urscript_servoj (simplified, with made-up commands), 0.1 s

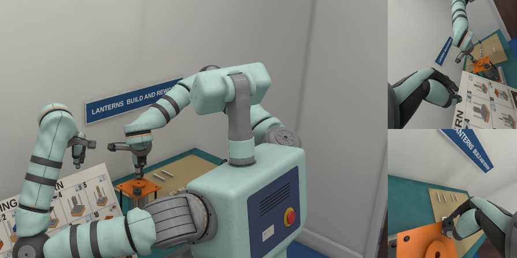R joints 124 38 -101 107 -128 116 -73, 476 -76 171, 0 1 -100, 55 -84 0, 11, tips 12 22 105, 12 55 106, 5 37 57. L joints 60 52 8 123 139 -132 59, 426 200 323, 10 -14 -99, -58 80 -17, 9, tips 13 -29 105, 18 -50 105, 4 -50 106. Torso joints 202. Base. Camera -573 1013 957, 57 -73 -39, -78 -63 5
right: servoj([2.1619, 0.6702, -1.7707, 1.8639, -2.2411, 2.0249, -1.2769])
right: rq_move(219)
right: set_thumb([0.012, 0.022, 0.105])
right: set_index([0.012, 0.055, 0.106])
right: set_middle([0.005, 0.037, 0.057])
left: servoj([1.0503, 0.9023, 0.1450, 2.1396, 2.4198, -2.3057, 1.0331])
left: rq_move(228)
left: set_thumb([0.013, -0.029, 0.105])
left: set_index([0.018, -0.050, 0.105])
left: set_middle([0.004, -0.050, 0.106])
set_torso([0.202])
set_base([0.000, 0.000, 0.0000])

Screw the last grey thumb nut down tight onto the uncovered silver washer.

right: servoj([2.1441, 0.5712, -1.7818, 1.6375, -2.1141, 2.2296, -1.0940])
right: rq_move(255)
right: set_thumb([0.013, 0.031, 0.103])
right: set_index([0.014, 0.045, 0.103])
right: set_middle([0.005, 0.037, 0.055])
left: servoj([1.0500, 0.9030, 0.1467, 2.1403, 2.4212, -2.3050, 1.0333])
left: rq_move(229)
set_base([0.000, 0.000, 0.0001])
